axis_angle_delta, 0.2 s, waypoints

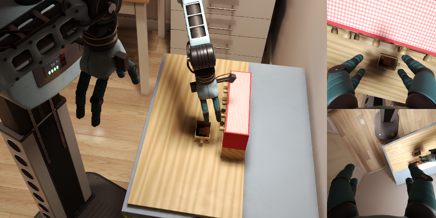R 335 -93 1312, 0 0 -100, 0 100 0, 112, tips 19 -66 131, 19 66 131, -19 66 131, -19 -66 131. L 384 312 925, 14 11 -98, 61 -79 0, 82, tips 19 51 131, 19 -47 131, -19 -46 131, -19 46 131. Base. Camera 718 -492 1873, -36 56 -74, 85 53 -1

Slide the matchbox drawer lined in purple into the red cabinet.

right position: 0.0 0.0 0.0; rotation: 0.97 0.22 -0.01 0.1
left position: -1.5 -1.7 -0.8; rotation: -0.03 0.05 1.00 24.6; gripper: 8.2; thumb: 0.0 -0.2 0.0; index: 0.0 -0.1 0.0; middle: 0.0 -0.1 0.0; ring: 0.0 0.1 0.0
base: 0.0 0.0 0.0
